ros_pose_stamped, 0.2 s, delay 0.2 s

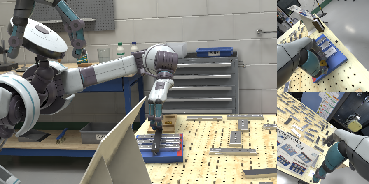R 562 -810 443, 0 0 -100, 100 0 0, 119, tips 21 -14 152, 30 130 154, 6 130 155. L 634 -21 71, 1 0 -100, 2 100 0, 19, tips 22 -38 153, 34 -78 155, 8 -78 154. Camera 945 -1650 521, -22 96 -19, 97 22 -6
right_pose: {position: {x: 0.5617, y: -0.8100, z: 0.4431}, orientation: {x: -0.707, y: -0.707, z: 0.000, w: 0.000}}
right_gripper: {position: 0.1190}
right_thumb: {thumb_x: 0.0213, thumb_y: -0.0136, thumb_z: 0.1519}
right_index: {index_x: 0.0299, index_y: 0.1296, index_z: 0.1536}
right_middle: {middle_x: 0.0058, middle_y: 0.1303, middle_z: 0.1545}
left_pose: {position: {x: 0.6342, y: -0.0214, z: 0.0713}, orientation: {x: 0.011, y: 1.000, z: 0.001, w: 0.007}}
left_gripper: {position: 0.0193}
left_thumb: {thumb_x: 0.0216, thumb_y: -0.0382, thumb_z: 0.1525}
left_index: {index_x: 0.0339, index_y: -0.0777, index_z: 0.1548}
left_middle: {middle_x: 0.0085, middle_y: -0.0782, middle_z: 0.1544}

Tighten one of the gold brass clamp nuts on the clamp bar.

right_pose: {position: {x: 0.5609, y: -0.8096, z: 0.4437}, orientation: {x: -0.708, y: -0.707, z: 0.000, w: 0.000}}
right_thumb: {thumb_x: 0.0212, thumb_y: -0.0135, thumb_z: 0.1519}
right_index: {index_x: 0.0300, index_y: 0.1295, index_z: 0.1536}
right_middle: {middle_x: 0.0057, middle_y: 0.1302, middle_z: 0.1545}
left_pose: {position: {x: 0.6329, y: -0.0204, z: 0.0712}, orientation: {x: 0.391, y: 0.920, z: 0.003, w: 0.003}}
left_gripper: {position: 0.0044}
left_thumb: {thumb_x: 0.0239, thumb_y: -0.0579, thumb_z: 0.1463}
left_index: {index_x: 0.0316, index_y: -0.0653, index_z: 0.1508}
left_middle: {middle_x: 0.0079, middle_y: -0.0675, middle_z: 0.1502}
